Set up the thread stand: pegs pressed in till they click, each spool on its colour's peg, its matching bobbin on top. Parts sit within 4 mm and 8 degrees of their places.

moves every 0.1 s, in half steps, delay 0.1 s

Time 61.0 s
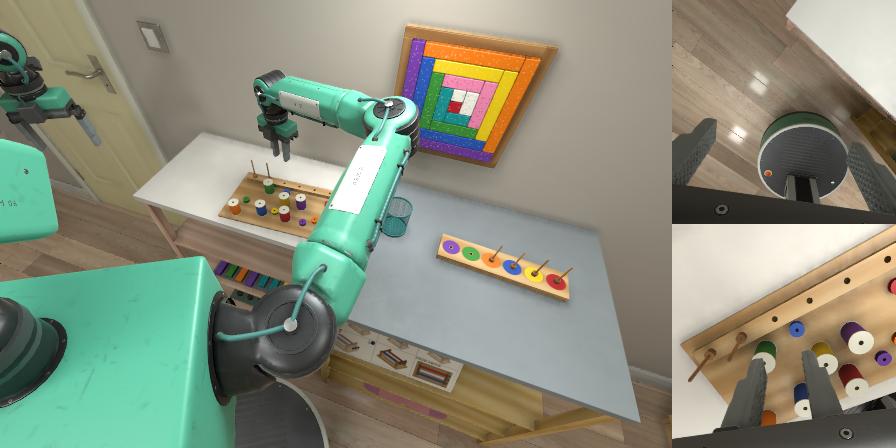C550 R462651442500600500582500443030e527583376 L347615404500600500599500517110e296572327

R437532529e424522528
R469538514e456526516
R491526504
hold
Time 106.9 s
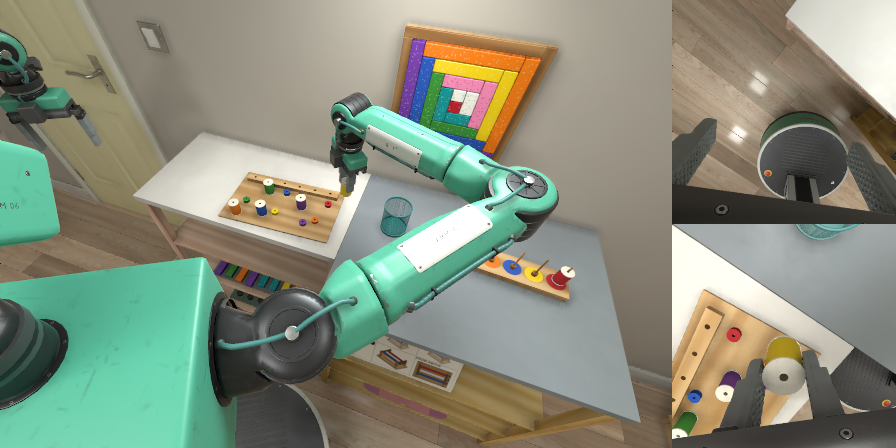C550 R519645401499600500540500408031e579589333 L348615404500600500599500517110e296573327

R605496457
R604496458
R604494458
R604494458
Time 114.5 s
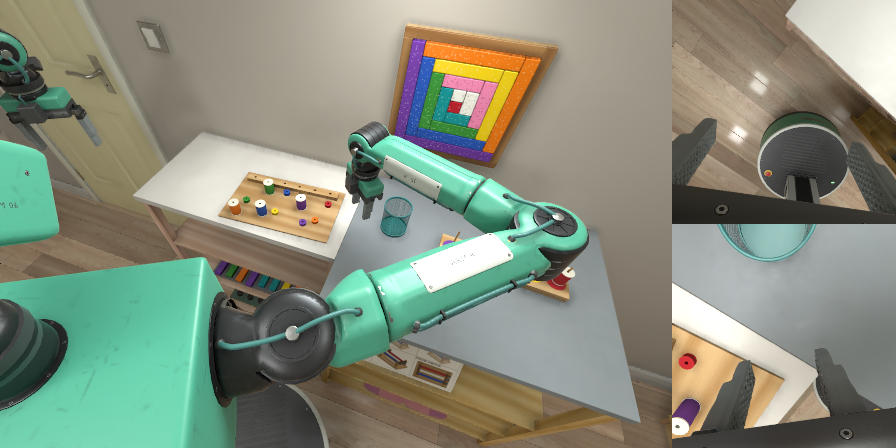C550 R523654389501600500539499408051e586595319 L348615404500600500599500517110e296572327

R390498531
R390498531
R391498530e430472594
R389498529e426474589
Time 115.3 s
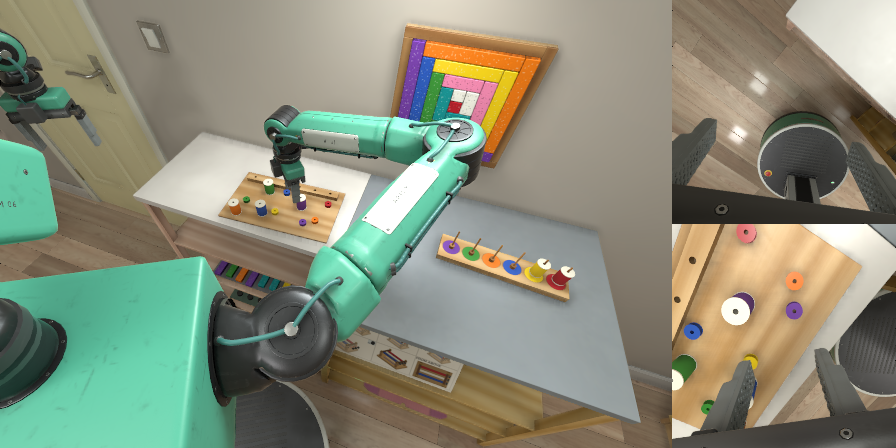C550 R473654405501600500539500408051e553582362 L347615404500600500599500517110e296572327

R394506529e407500562
R409532526e415510553
R429560519
R459566511501502503500
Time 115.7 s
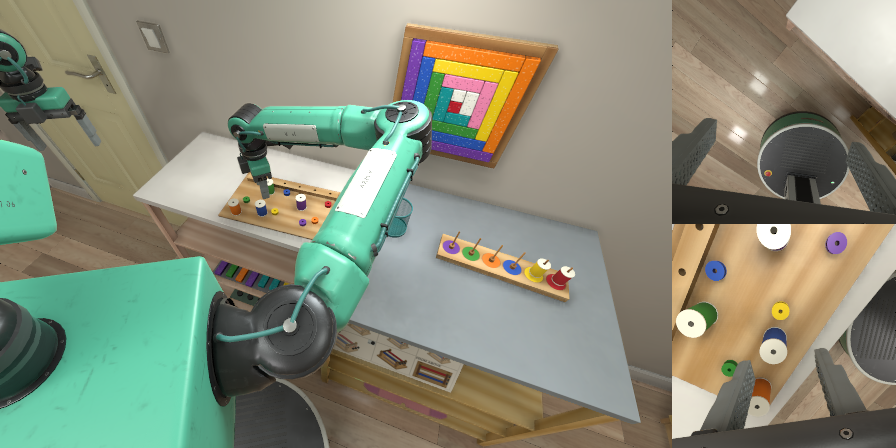C550 R454659411501600500539499408051e538583371 L347615404500600500599500517110e296572327

R485556503
R500532500502500501500
hold
hold
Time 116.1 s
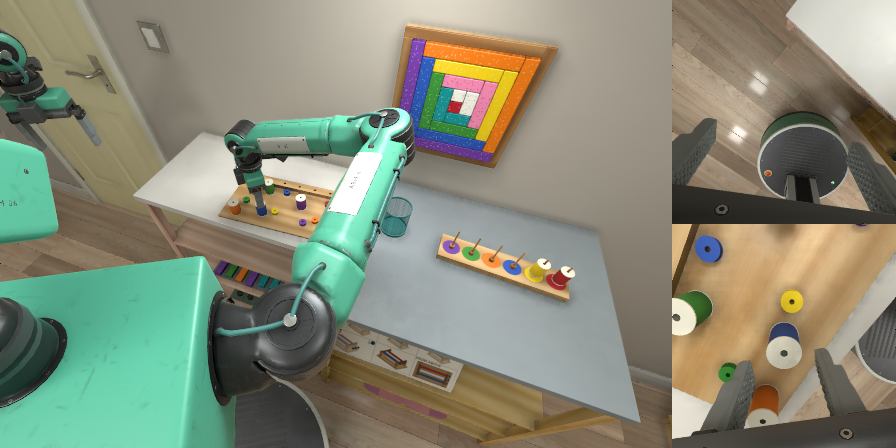C550 R451669412500600500539500408051e532589375 L348615404500600500599500517110e296572327

hold
hold
hold
R504498498
hold
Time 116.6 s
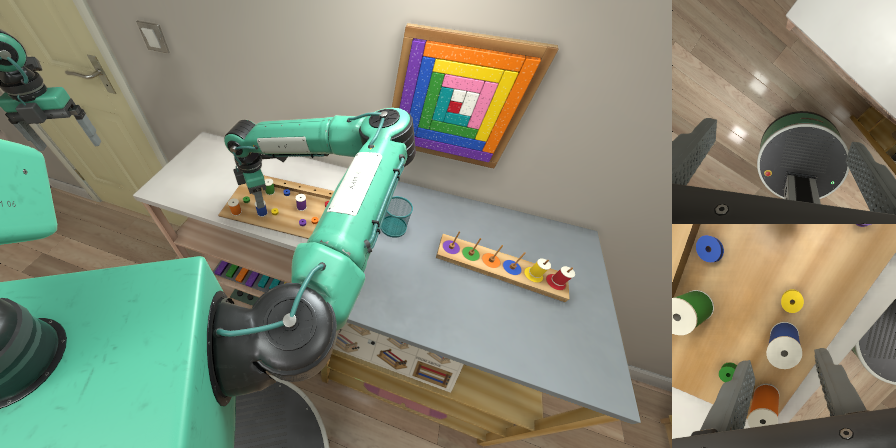C550 R451669412500600500539500408051e532589375 L347615404500600500599500517110e296572327

hold
hold
R503516499
R503532499
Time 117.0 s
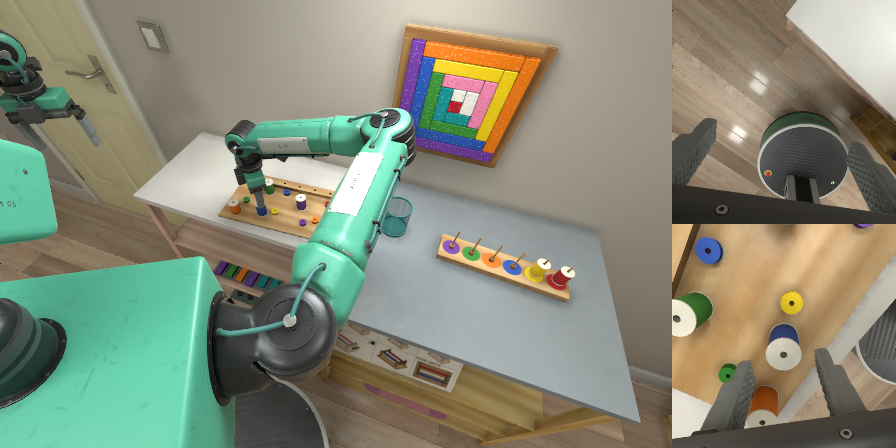C550 R451669412500600500539500408051e532589375 L347615404500600500599500517110e296572327

R503538499
R501534498
R499522497
R499510497
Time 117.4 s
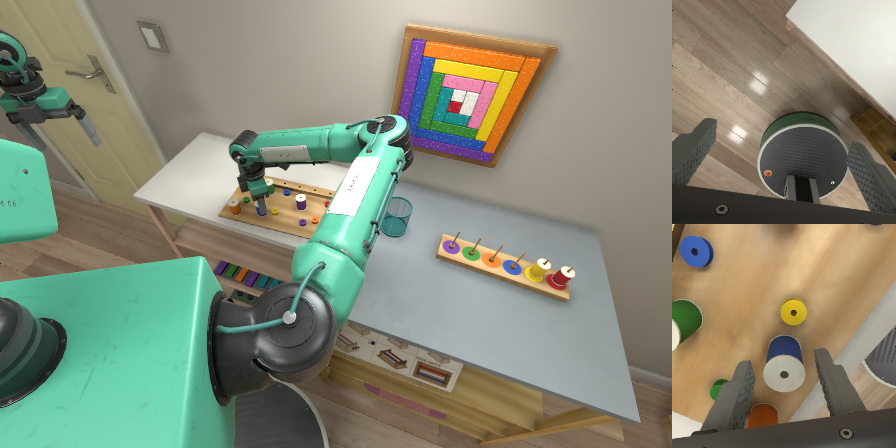C550 R451677412500600500539500408051e532593376 L347615404500600500599500517110e296572327

hold
hold
R501498498500500500476
hold
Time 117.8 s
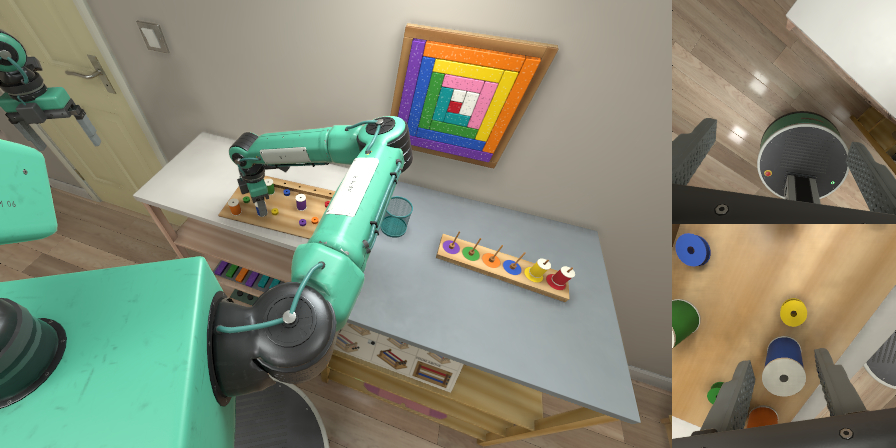C550 R451678412500600500539500408051e531593376 L347615404500600500599500517110e296572327

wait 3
R501498498500500500496
hold
hold
R502466497
R506434497e508466493
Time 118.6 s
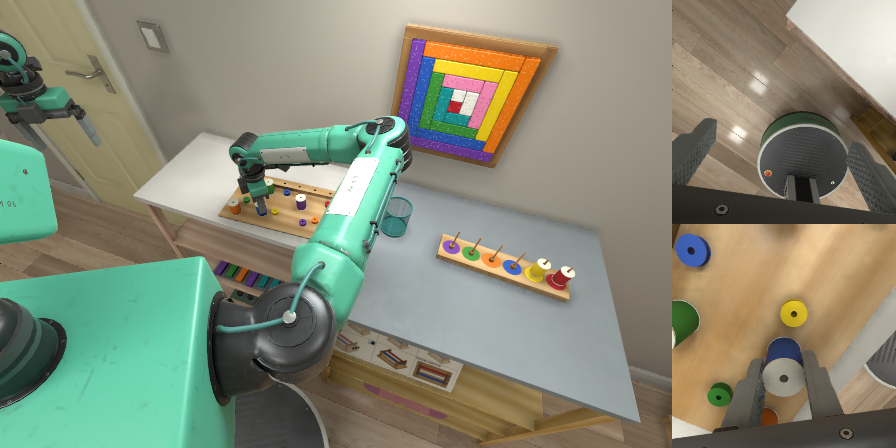C550 R451678412500600500539500408030e532592375 L347615404500600500599500517110e296572327

R517408494e520454486
R529400489e534454478
R551404483e547462470
R570418478e562470460
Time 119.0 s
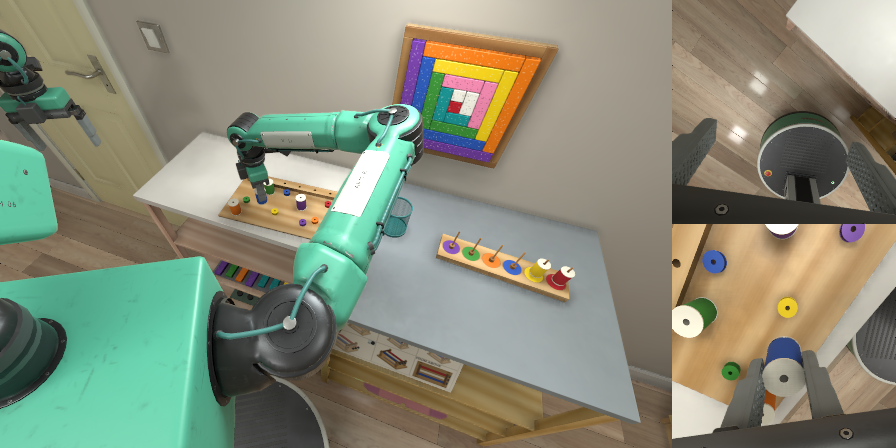C550 R456658411500600500539500408030e540582370 L347615404500600500599500517110e296572327

R588440474e572482451
R600458470e578496443
R604476467e582506437
R607488467e581512431
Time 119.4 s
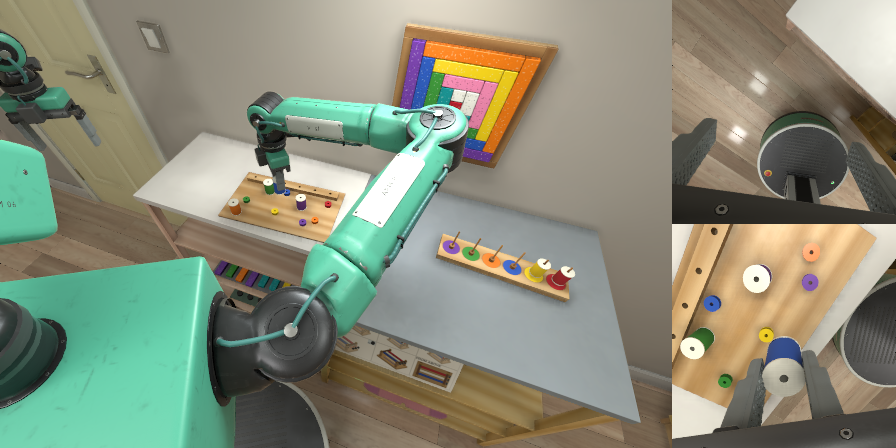C550 R475646405500600500539500408030e558580357 L347615404500600500599500517110e296572327

R608496468e576518428
R608496468e571522423
R607496467e566524420
R607496467e561526417
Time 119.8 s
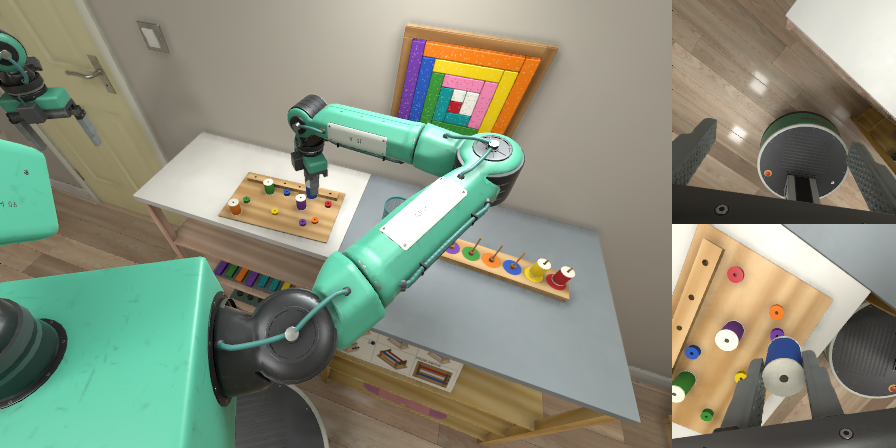C550 R495646399500600500539500408030e570584344 L348615404500600500599500517110e296572327

R607496467
R607496467
R607496467
R608496468501500498500
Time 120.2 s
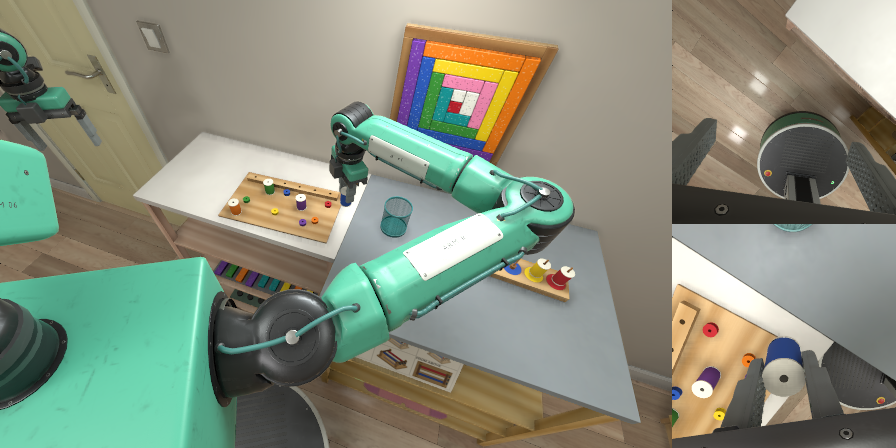C550 R518645392499600500539500408030e583591325 L348615404500600500599500517110e296572327

R608496468
R606496468
R606496468
R606494468
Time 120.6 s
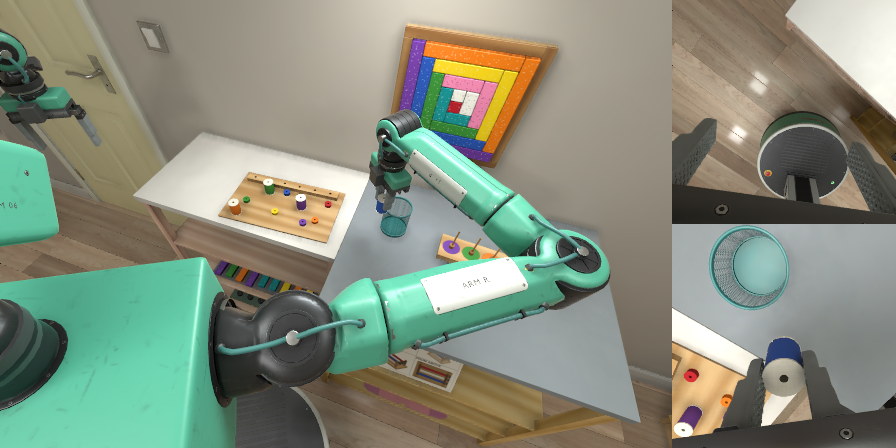C550 R542645385499600500539500408030e590599305 L348615404500600500599500517110e296572327

R607494467e506534437
R605496466e504532445
R606496468501498498500e501532450
R607496467
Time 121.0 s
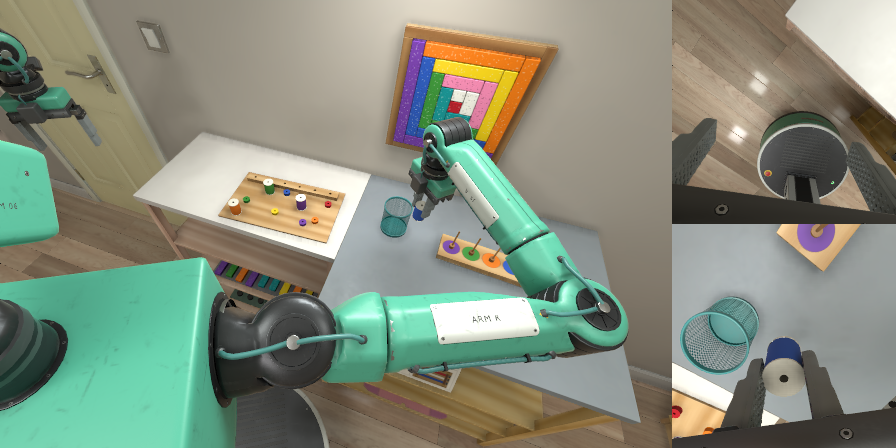C550 R565644378499600500539500408030e592606290 L348615404500600500599500517110e296572327

R607496467
R607496467
R606494468e498514476
R606494468e498510483
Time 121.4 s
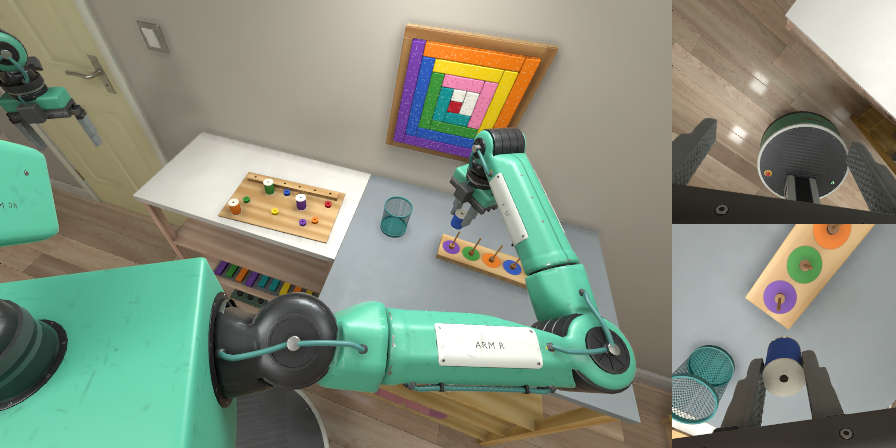C550 R588644371499600500540501408030e591611280 L348615404500600500599500517110e296572327

R607496467499500497500e500494484
R606494468e501484487
R604494467e501486494
R600494470e501494503
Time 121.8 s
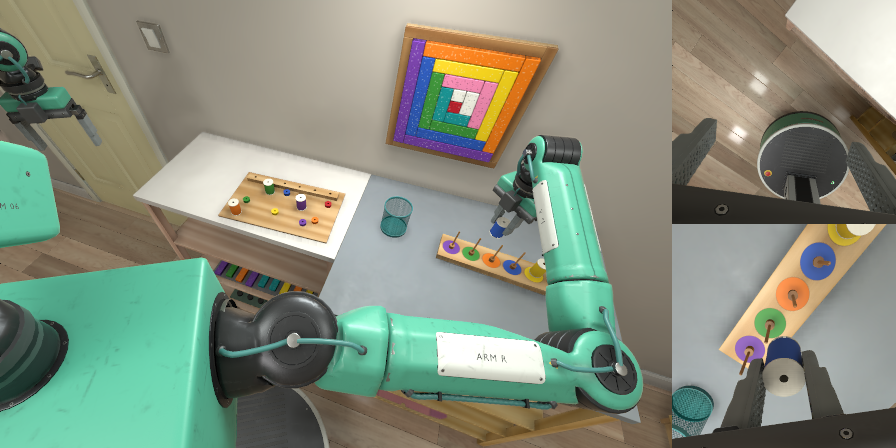C550 R611644364499600500540500408030e591611276 L348615404500600500599500517110e296572327

R583494476
R558494483
R528496491
hold
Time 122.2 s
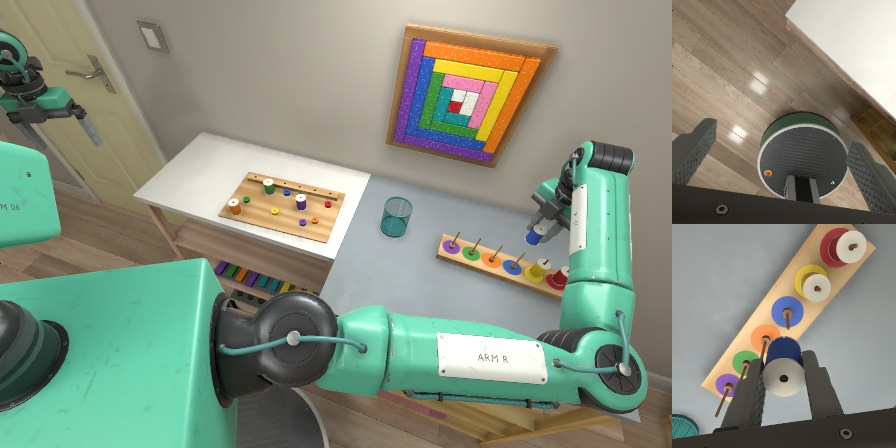C550 R629643358499600500540500408030e591610276 L348615404500600500599500517110e296573327

hold
R498496499
R498500499
R497518498
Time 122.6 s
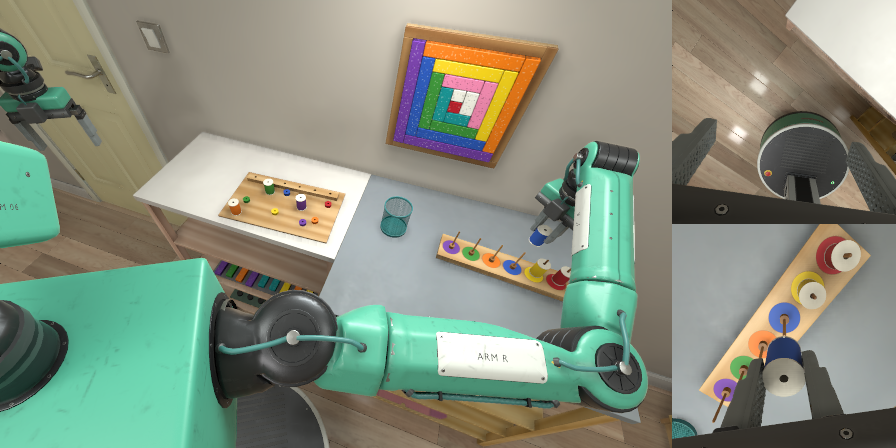C550 R630643358500600500540500408030e591610277 L348615404500600500599500517110e296573327

R495538497
R495546497
R497544498e499506495
R497532498e498512499
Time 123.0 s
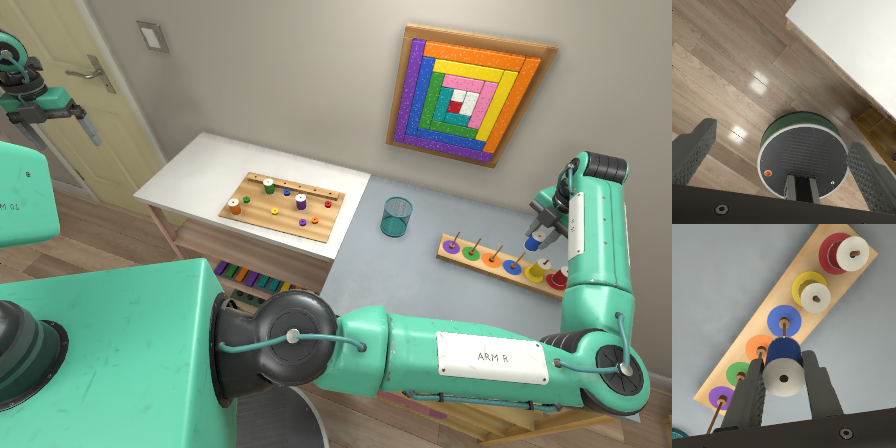C550 R630650358500600500540500408030e591610275 L348615404500600500599500517110e296573327

R499522497e498508499
R499526497
R499534497
R498550499
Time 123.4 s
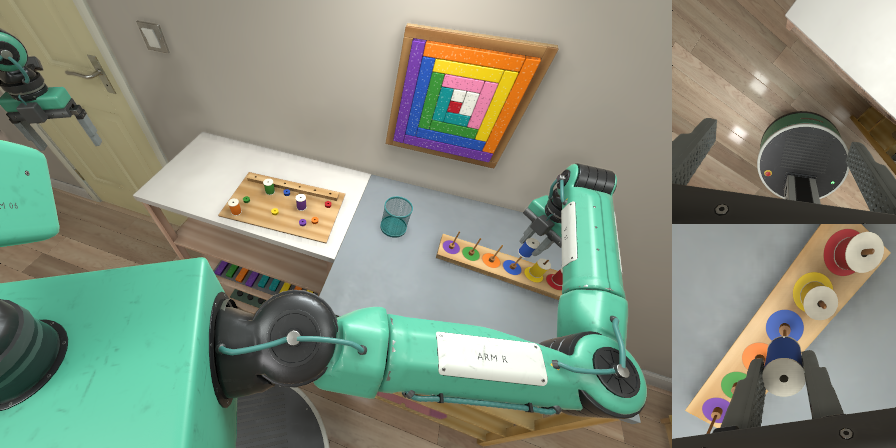C550 R630657358500600500540500408030e591611274 L348615404500600500599500517110e296572327

R498560499
R499548497
R498528496e499510502
R498512496e498508499
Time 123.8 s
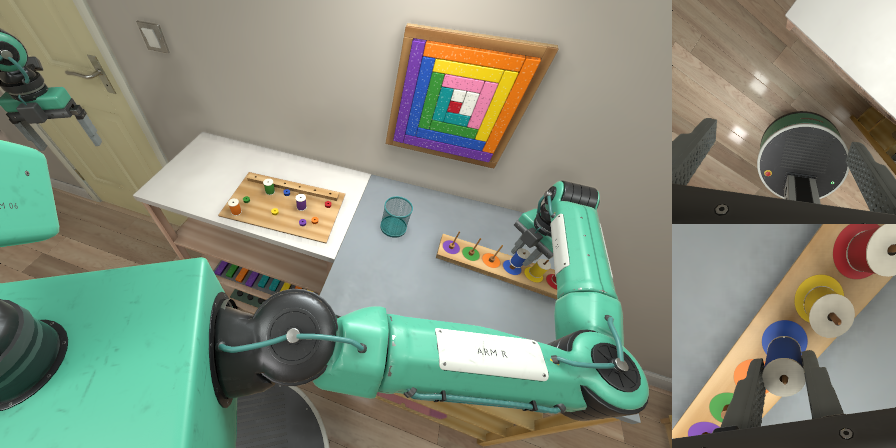C550 R630669358500600499540500408030e591611274 L348615404500600500599500517110e296572327

R498506499501500498518
R498500499
R498498499500500500500
hold
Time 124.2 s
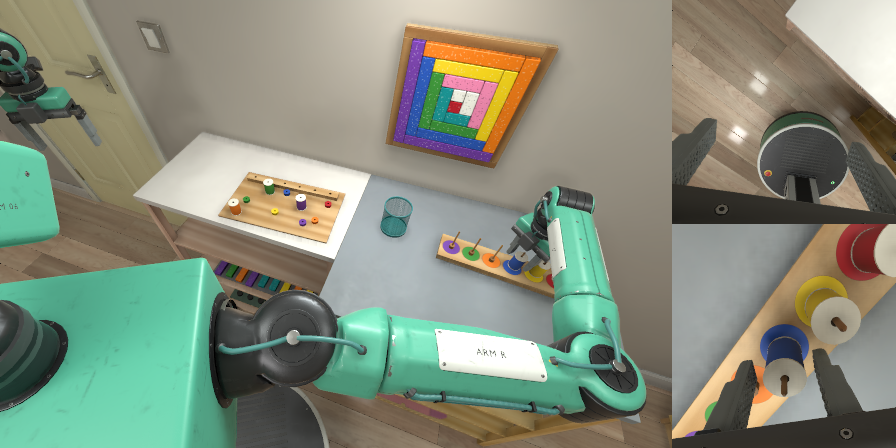C550 R630671358500600500540500408048e591612274 L348615404500600500599500517110e296572327

hold
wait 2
R498496496
R495496497
hold
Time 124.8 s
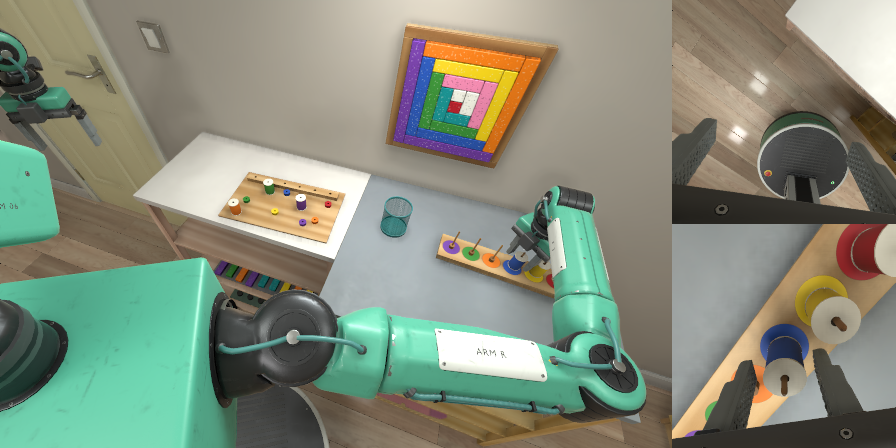C550 R630671358500600500540500408048e591612274 L348615404500600500599500517110e296572327

R497496498
hold
hold
R499466497
R494436499
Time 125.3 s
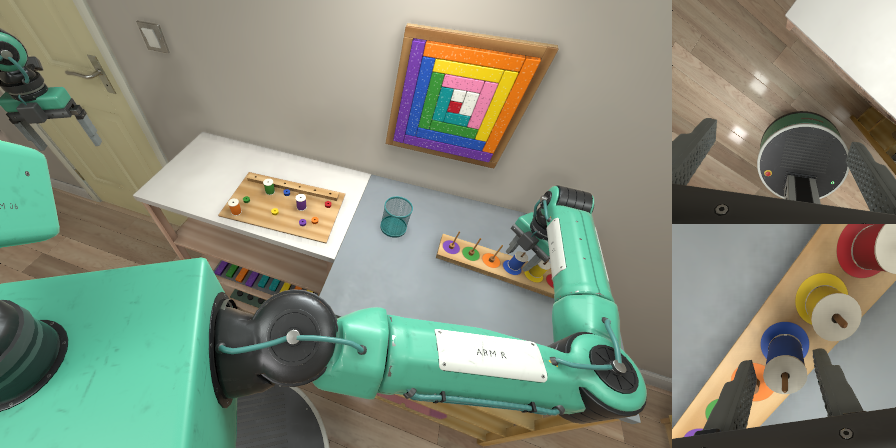C550 R629671358500600500540500408048e591612273 L348615404500600500599500517110e296572327

R475420504e501496503
R450424511e500504504
R422450520
R401478524
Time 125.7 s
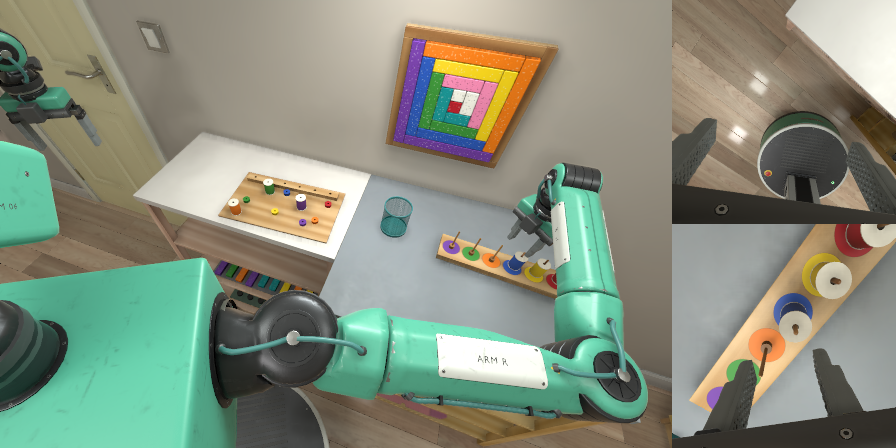C550 R620655361500600500540500408048e591612273 L348615404500600500599500517110e296572327

R391494525e501496505
R388498526e502500517
R387498528e502498524
R389498529501500503500e503492527
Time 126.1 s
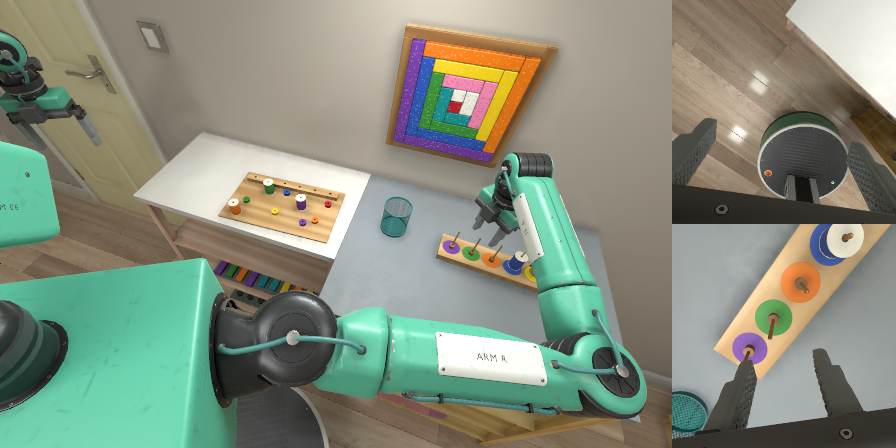C550 R600654366501600500540499408048e591612274 L348615404500600500599500517110e296573327

R388500526e503488534
R388498526e503486543
R388498526
R390498527
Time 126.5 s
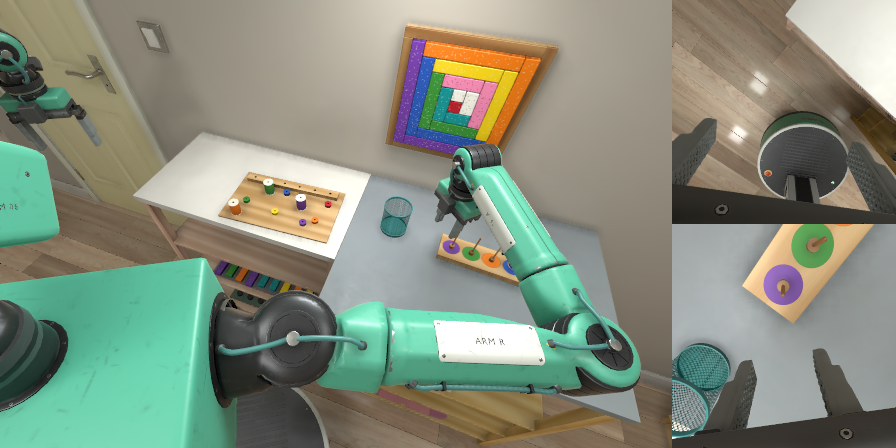C550 R573654373501600500540500408048e592608283 L348615404500600500599500517110e296572327

R388500526
R388498526
R390498527
R391496525
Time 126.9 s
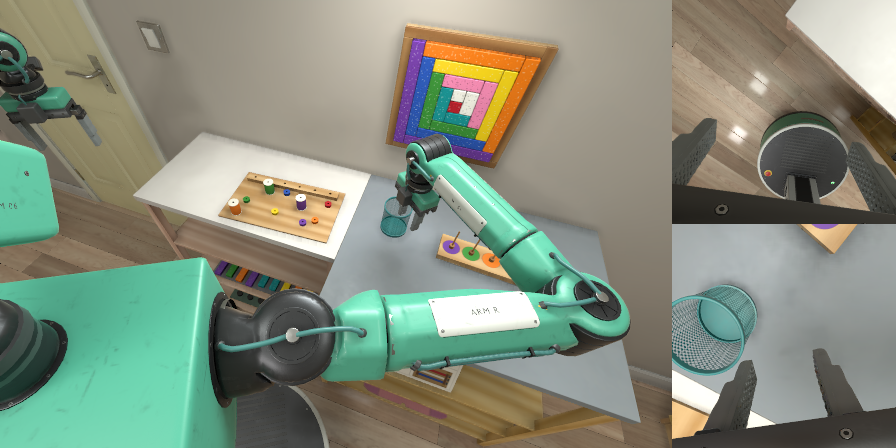C550 R553654379501600500540500408048e592604293 L348615404500600500599500517110e296572327

R391498525499502502500
R390498527
R390498527e470462593
R391496525e463460596
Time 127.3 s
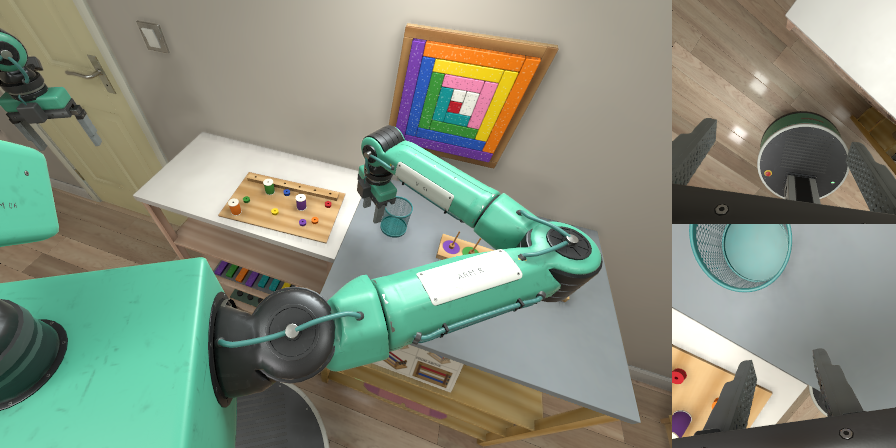C550 R530654386501600499539499408048e588598311 L348615404500600500599500517110e296572327

R391494525e460466594
R389498524e452472597
R390500527e445472595
R392498528e436476595
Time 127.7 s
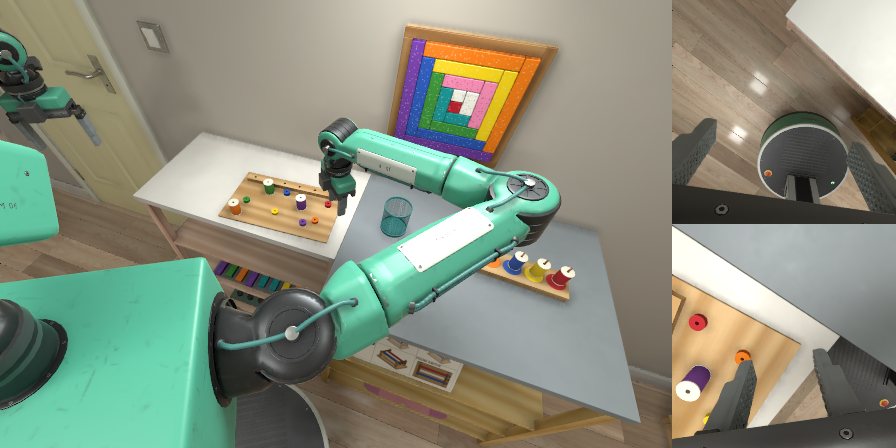C550 R504654393501600500539499408048e576589337 L348615404500600500599500517110e296572327

R393498526e429476591
R391498525e423476587
R391498525e418482582
R391496525501500503500e415486576
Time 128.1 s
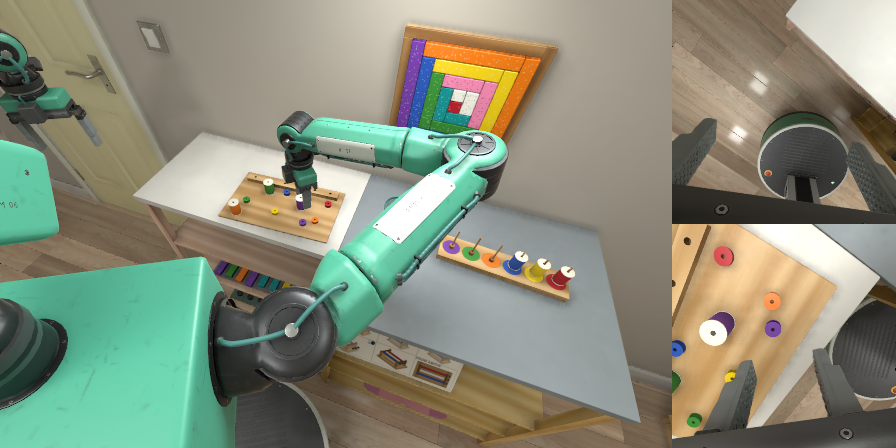C550 R480654399501600500539500408048e560584355 L348615404500600500599500517110e296572327

R393498526
R392498528
R393498526
R393500526
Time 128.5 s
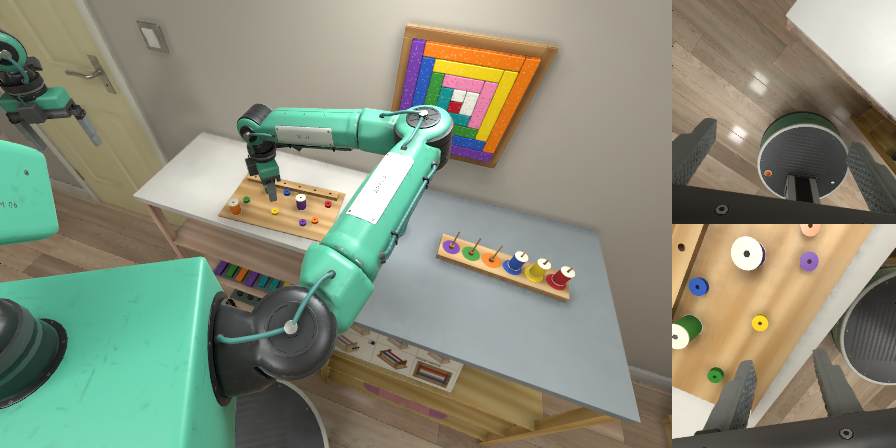C550 R460654405500600500539500408048e546582367 L347615404500600500599500517110e296572327

R393500526e396498549
R396506525e395504543
R412532521e408522535
R433560517e427538527
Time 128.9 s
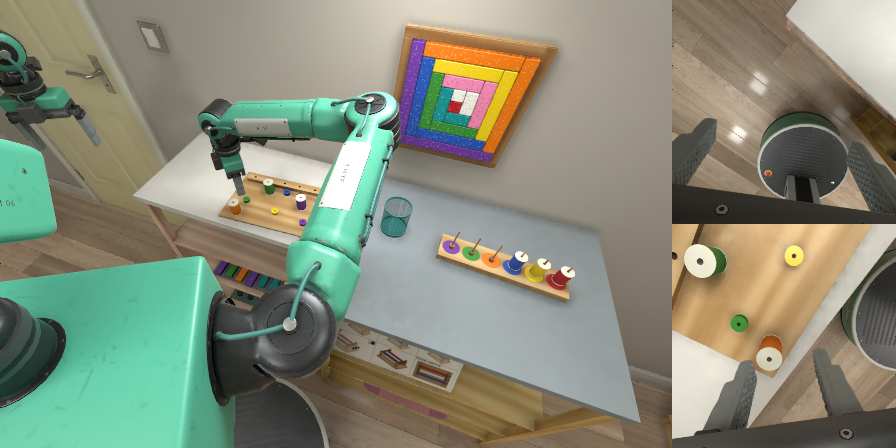C550 R437655411500600500539500408048e524582377 L347615404500600500599500517110e296572327

R463566509e453538517
R487556502e476532509
R500530500
R503508499
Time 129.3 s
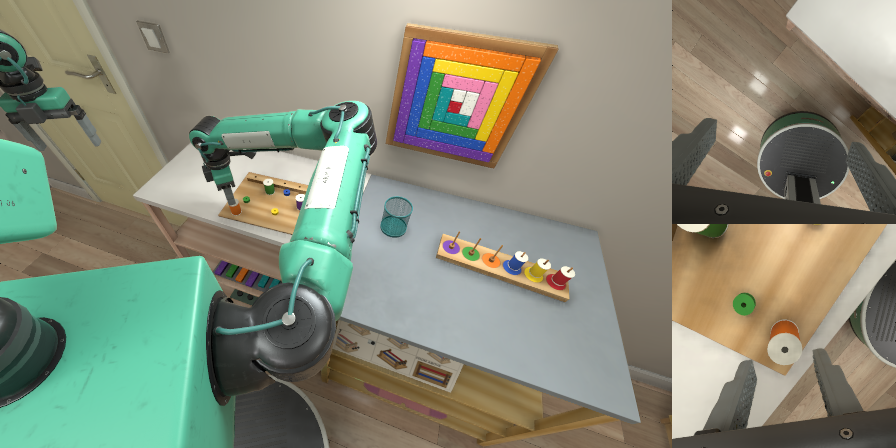C550 R430669413500600500539500408048e514589381 L347615404500600500599500517110e296572327

hold
R502500497
R502502497
R504516498
R505530499
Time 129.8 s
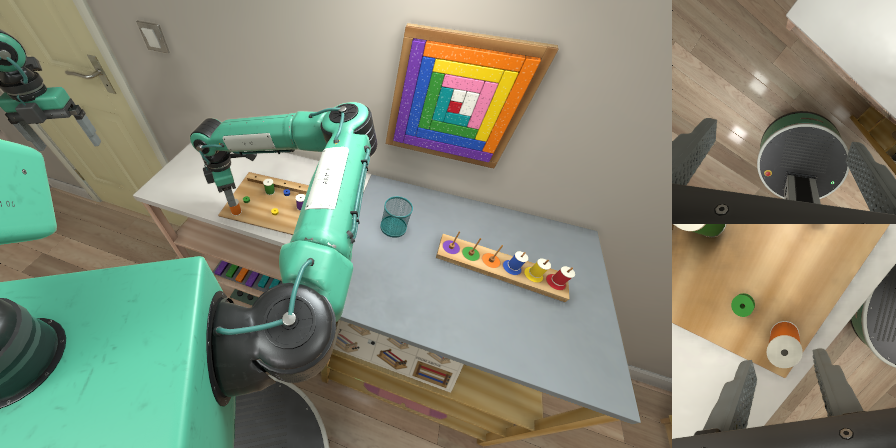C550 R430669413500600500539500408048e514590381 L347615404500600500599500517110e296572327

R505536499
R504532498
R501522498
R501510498
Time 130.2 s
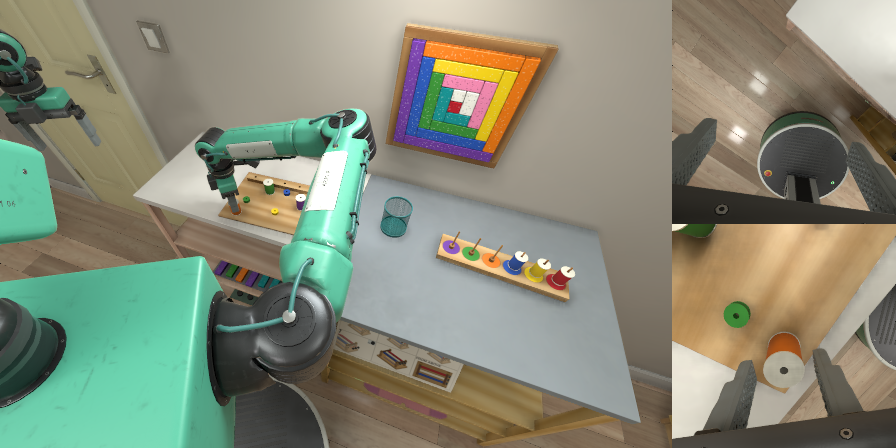C550 R430676413500600500539500408048e513594382 L347615404500600500599500517110e296572327

hold
hold
R501498498500500500479
hold
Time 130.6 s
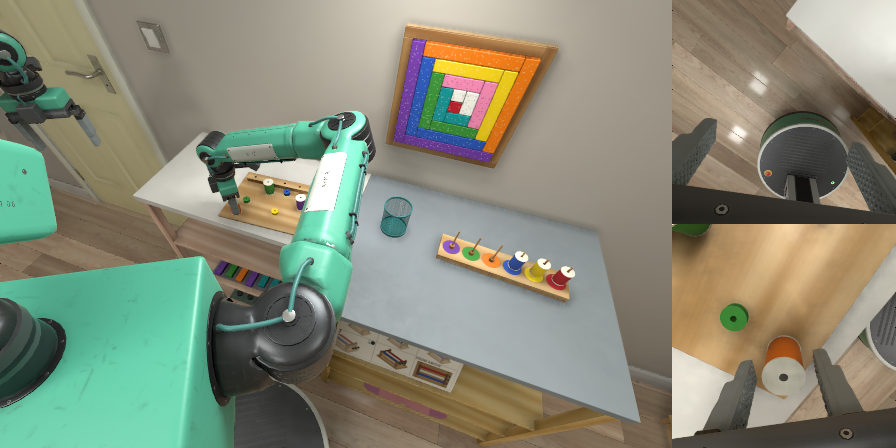C550 R430678413500600500539500408048e513594382 L347615404500600500599500517110e296572327

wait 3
R501498498500500500497
R501498498500500500497
R503498499500500500497
R503498499500500500497
R502494497
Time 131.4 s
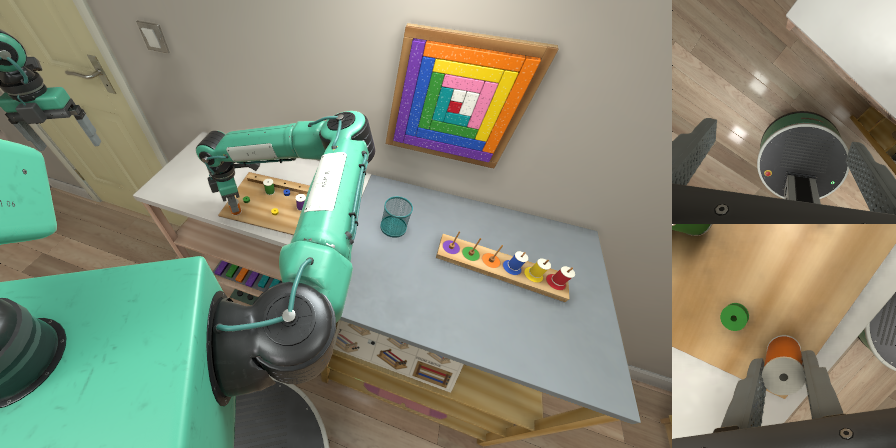C550 R430678413500600500539500408030e513595382 L347615404500600500599500517110e296572327

R502468497
R506438497
R516412496
R528402491e531448486
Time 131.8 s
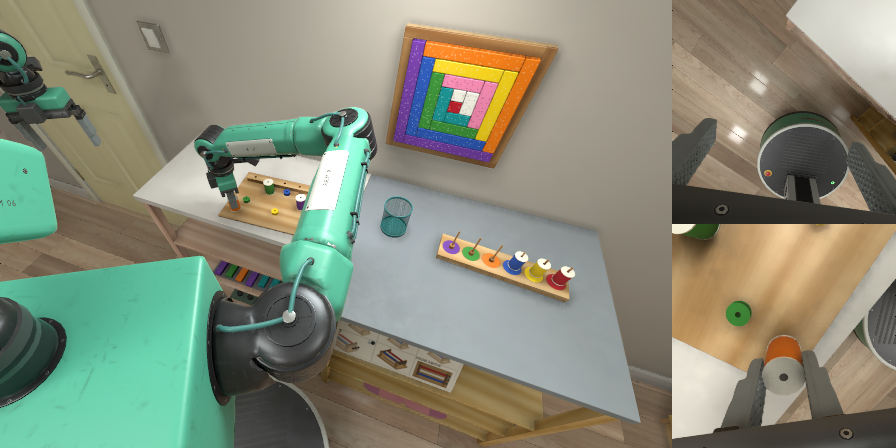C550 R431671413500600500539500408030e515591381 L347616404500600500599500517110e296572327

R549404487
R566418480
R585438477
R596456474
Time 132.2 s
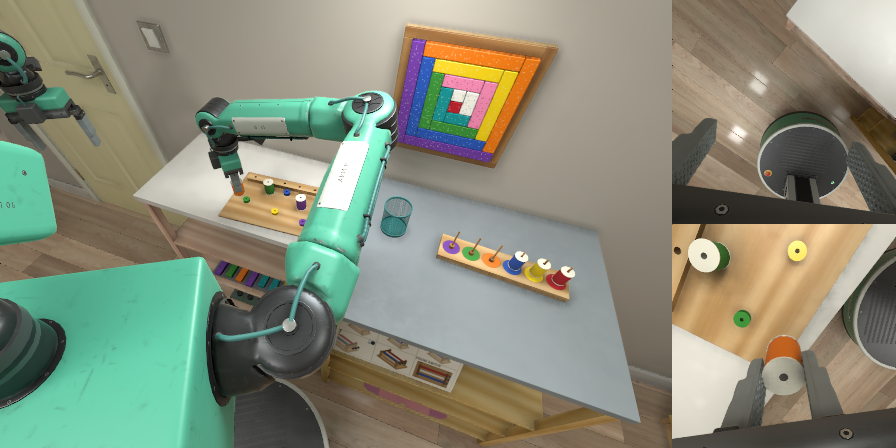C550 R442650410500600500539500408030e530580374 L347615404500600500599500517110e296572327

R603474474
R606486471e589498449
R608494472
R606496471
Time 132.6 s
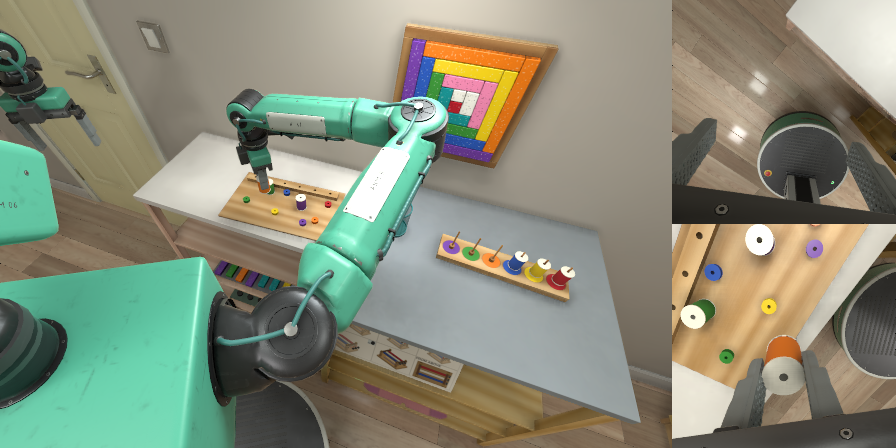C550 R464646404500600500539500408030e550579363 L347615404500600500599500517110e296572327

R606498471
R606496471
R606496471e572516426
R606496471e567516423
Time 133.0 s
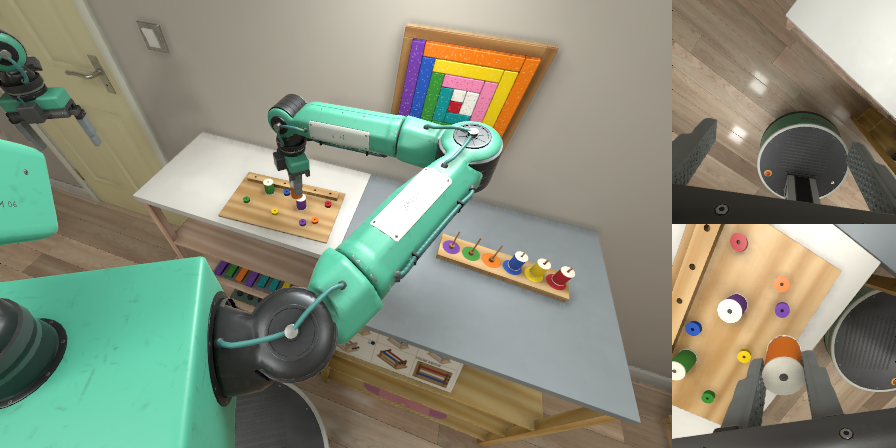C550 R485645399499600500539500408030e564583351 L348615404500600500599500517110e296572327

R605496473
R604496472
R604496472
R605496470501500498500
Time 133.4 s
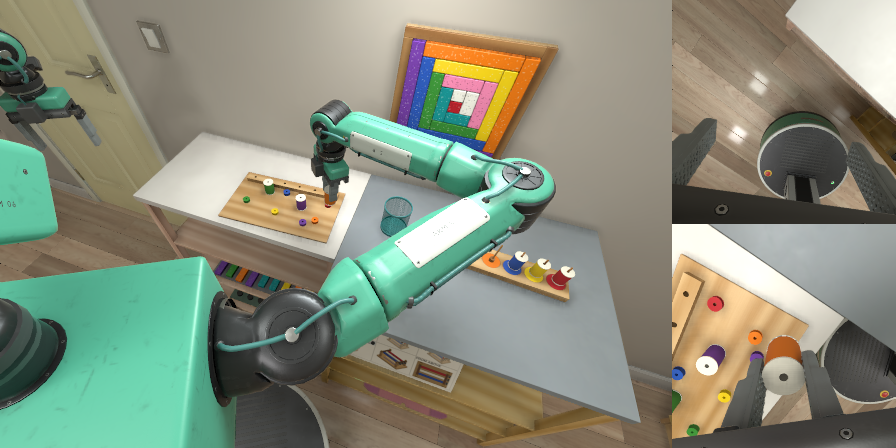C550 R507645393499600500539500408030e579588333 L348615404500600500599500517110e296572327

R606496471
R606496471
R605496473
R604496472
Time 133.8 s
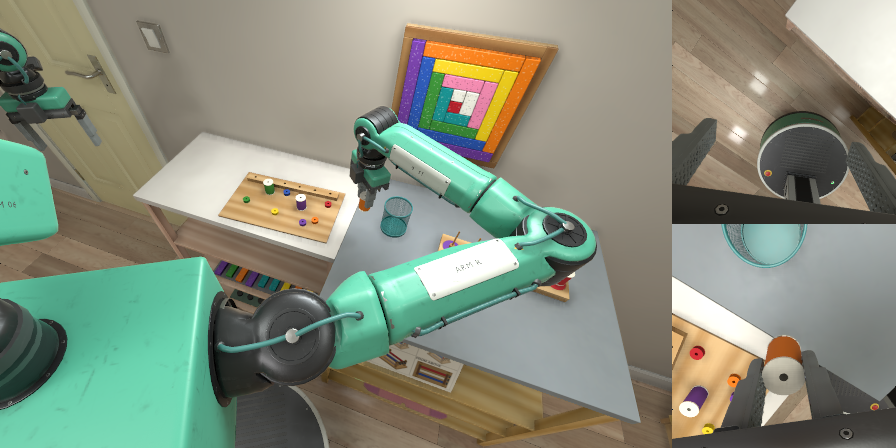C550 R530644387499600500539500408030e588595313 L348615404500600500599500517110e296572327

R604494472
R604496472e510530434
R604496472501498498500e506534441
R605496470e504532445
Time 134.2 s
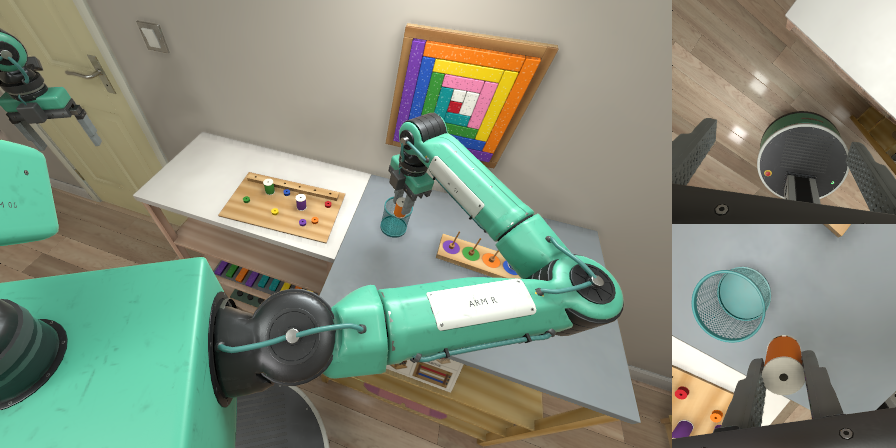C550 R556644380499600500539500408030e592604293 L348615404500600500599500517110e296573327

R606494471e502522453
R604494472e500522461
R604496472
R604496472
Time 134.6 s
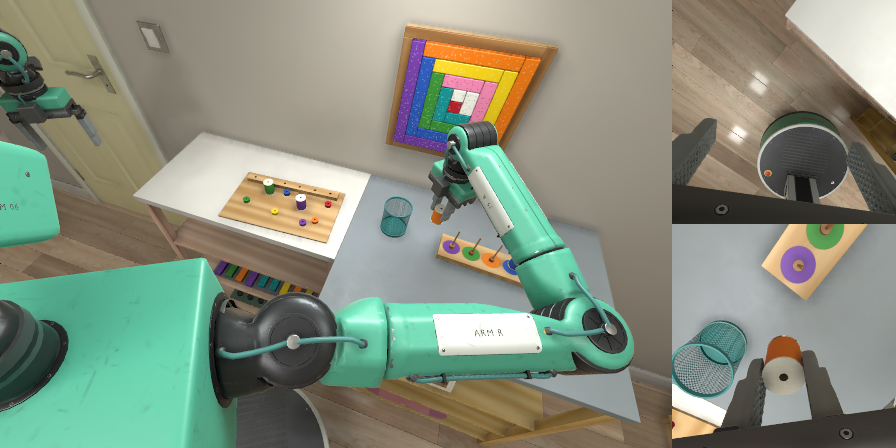C550 R576644375499600500540500408030e592609285 L348615404500600500599500517110e296572327

R606496471499500497500
R604494472e498510483
R604494472
R598494473
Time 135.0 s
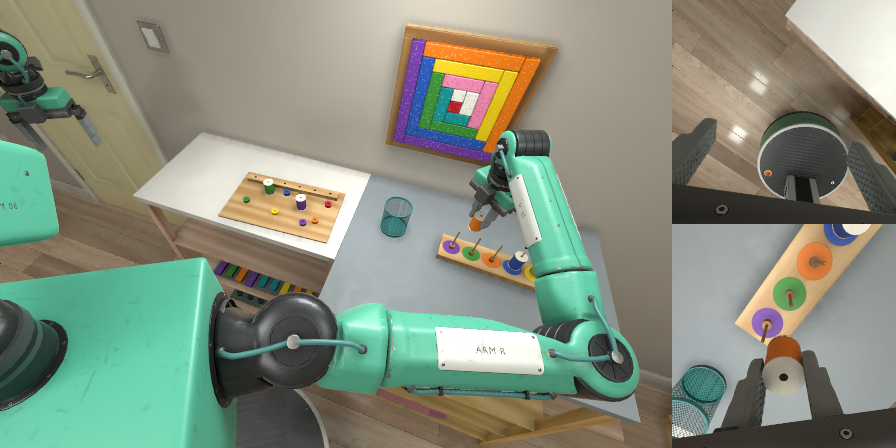C550 R599643368499600500540500408030e591611279 L348615404500600500599500517110e296572327

R579496478
R557496484
R530496492
hold
